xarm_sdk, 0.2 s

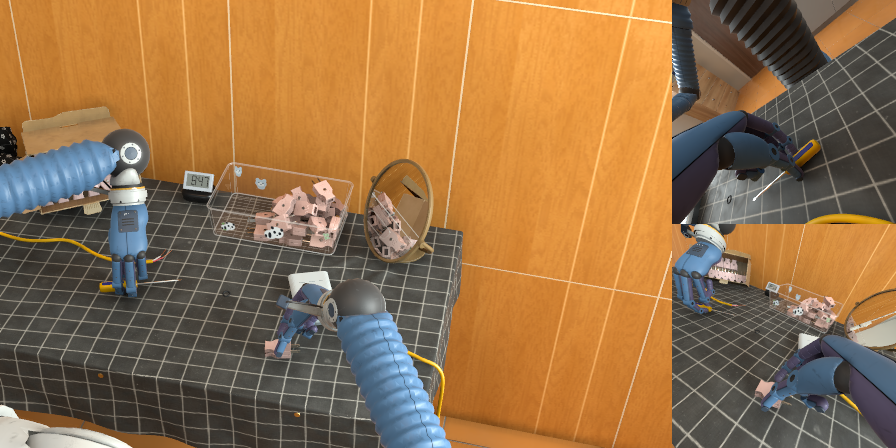R 700 -283 642, -9 49 -87, 98 19 0, 13, tips 15 19 145, 15 61 142, 6 33 83, -8 23 71. L 780 25 625, 2 1 -100, 93 38 3, 11, tips 14 -28 144, 24 -55 142, 6 -53 141, -9 -32 66. Camera -521 -616 1936, 76 15 -64, 22 -97 3
right.set_servo_cartesian([699.6, -283.0, 642.4, -179.9, -30.0, 100.8])
right.set_gripper_position(95)
right.move_thumb(14.6, 18.8, 144.7)
right.move_index(15.2, 60.8, 142.2)
right.move_middle(6.0, 32.9, 82.8)
right.move_ring(-8.5, 23.4, 71.2)
left.set_servo_cartesian([780.0, 25.1, 625.3, 178.6, -0.3, 112.1])
left.set_gripper_position(82)
left.move_thumb(13.5, -27.5, 144.4)
left.move_index(24.3, -54.8, 142.2)
left.move_middle(5.6, -52.7, 141.0)
left.move_ring(-8.8, -31.7, 65.8)

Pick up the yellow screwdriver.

right.set_servo_cartesian([699.4, -282.9, 642.2, -179.9, -30.0, 100.8])
right.set_gripper_position(125)
right.move_thumb(11.0, 15.5, 144.3)
right.move_index(15.0, 60.8, 142.2)
right.move_middle(6.7, 34.7, 80.9)
right.move_ring(-8.5, 24.0, 70.4)
left.set_servo_cartesian([779.9, 25.0, 624.8, 178.6, -0.3, 112.1])
left.set_gripper_position(2)
left.move_thumb(17.0, -54.9, 141.2)
left.move_index(21.3, -39.8, 136.2)
left.move_middle(5.3, -40.7, 135.0)
left.move_ring(-8.8, -32.8, 62.7)
